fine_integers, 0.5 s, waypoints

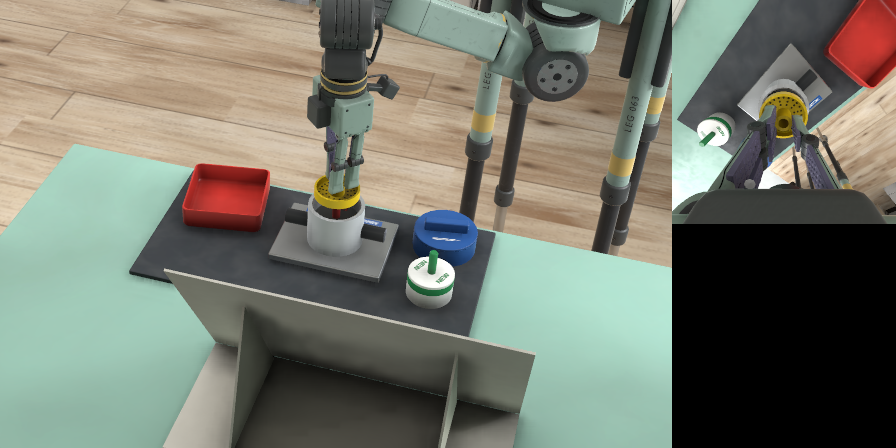R 728 -154 145, 0 0 -100, -56 -83 0, 19. Camera 1892 395 1114, -70 -33 -64, -46 89 4
72837,-15442,14450,-30052,9146,52,1944

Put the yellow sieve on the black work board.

80365,-13752,15919,-30075,9134,66,0
